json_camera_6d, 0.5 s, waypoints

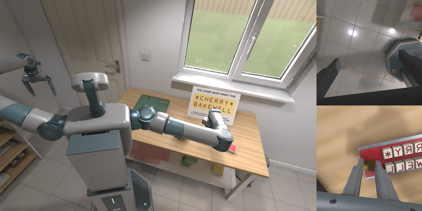R 403 251 1341, -4 74 67, 66 52 -54, 24. L -811 -84 1134, -4 74 67, 98 -9 16, 128. Base. Camera 1112, 4 -74 -67
{"right": {"position": [0.403, 0.251, 1.341], "rotation": [0.748, -0.425, 0.509, 0.662, 0.523, -0.536], "gripper": 0.024}, "left": {"position": [-0.811, -0.084, 1.134], "rotation": [-0.177, -0.669, 0.722, 0.983, -0.092, 0.157], "gripper": 0.128}, "base": [0.000, 0.000, 0.000]}

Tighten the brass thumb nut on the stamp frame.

{"right": {"position": [0.404, 0.251, 1.340], "rotation": [0.988, -0.073, 0.137, 0.150, 0.675, -0.723], "gripper": 0.000}, "left": {"position": [-0.811, -0.084, 1.134], "rotation": [-0.177, -0.669, 0.722, 0.983, -0.092, 0.156], "gripper": 0.128}, "base": [0.000, 0.000, 0.000]}
